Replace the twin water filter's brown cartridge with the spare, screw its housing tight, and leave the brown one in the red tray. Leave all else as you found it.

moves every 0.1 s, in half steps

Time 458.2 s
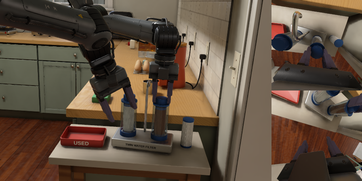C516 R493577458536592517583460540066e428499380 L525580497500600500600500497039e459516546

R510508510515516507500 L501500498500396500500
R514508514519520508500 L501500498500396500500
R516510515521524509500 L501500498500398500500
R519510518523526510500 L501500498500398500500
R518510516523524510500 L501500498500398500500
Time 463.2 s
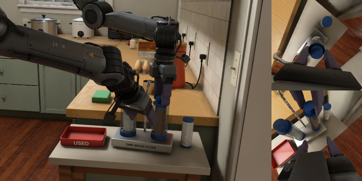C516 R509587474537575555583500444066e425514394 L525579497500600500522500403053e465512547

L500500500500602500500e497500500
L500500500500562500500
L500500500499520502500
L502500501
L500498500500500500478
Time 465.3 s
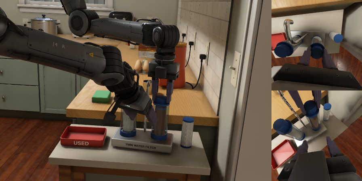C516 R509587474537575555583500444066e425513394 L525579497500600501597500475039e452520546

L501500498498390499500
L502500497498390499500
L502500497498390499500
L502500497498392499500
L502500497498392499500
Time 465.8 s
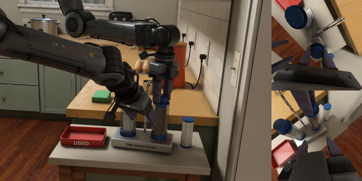C516 R509588474537575555583500444066e425513394 L525579497499600501570500571039e449521545

L502500497500392497500
L502500497500390497500e499502502
L502500497500390497500
L503500500501390498500
L503500500501392498500e502500504
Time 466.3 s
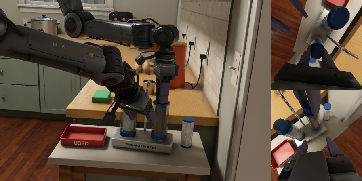C516 R509587474537575555583500444066e425514394 L525579497499600500474500597039e448522544

L503500500501392498500
L503500500501386498500
L503500500501388498500e503500502
L503500500500390500500
L503500500500390500500e503500502
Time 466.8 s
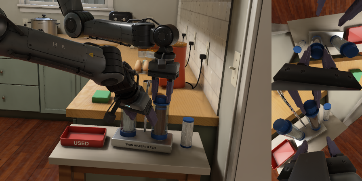C516 R509588474537575555583500444066e425514394 L525579497500600500404500527039e448522545

L501500498500392500500
L501500498502386501500
L501500498502388501500e503498502
L500500500500400500514
L500500500500432500500
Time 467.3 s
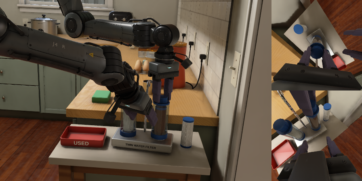C516 R509587474537575555583500444066e425514394 L525578497500600500425500433039e448522545

L501500498500476500500
hold
L500500500500508500500
L500500500500546500500
L500500500500588500500
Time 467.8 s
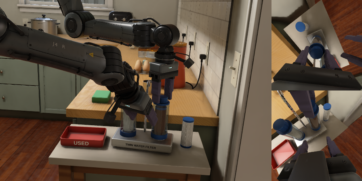C516 R509587474537575555583500444066e425514394 L525578497500600500423500436053e448522545

L499500502500606500500
L499500502500608500500
L500500500500608500500
L501500498500608500500
L501500498500608500500
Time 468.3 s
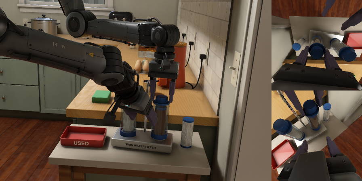C516 R509587474537575555583500444066e425514394 L525578497500600500406500533053e450521545

L500500500499608502500
L500500500499608502500
L500500500500608500500
L502500501500606500500
L499502502502606501500
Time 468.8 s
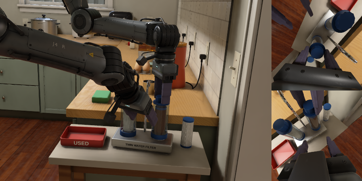C516 R509587474537575555583500444066e425514394 L525579497500600500481500598053e455518545

L500500500500608500500
L500500500500608500500
L502500501500608500500
L502500501502606501500e528480504
L500498500502606501500e513490500
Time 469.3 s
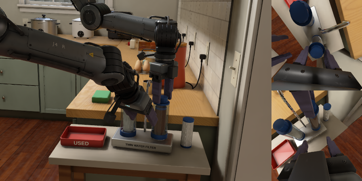C516 R510587474537575555583500444066e425513394 L525579497500600500575499566053e463513547

L498500499499608502500e506496499
L500500500499608502500e501500498
L500500500500608500500e498502499
L498500499500608500500e496502499
L500500500500608500500e502498501
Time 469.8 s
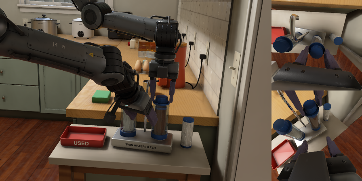C516 R509587474537575555583500444066e425514394 L525579497500600500595500470053e464513546

L500500500500608500500e502498501
L502500501500608500500e499502502
L498500499500608500500e500502500
L500500500500610500500e502500501
L500500500500610500500e500500500
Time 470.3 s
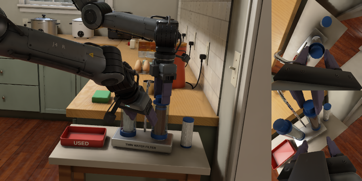C516 R509587474537575555583500444066e425514394 L525579497500600500522500402053e464513547

L500500500500602500500e497502500
L500500500500562500500
hold
hold
L500500500500500500478
hold
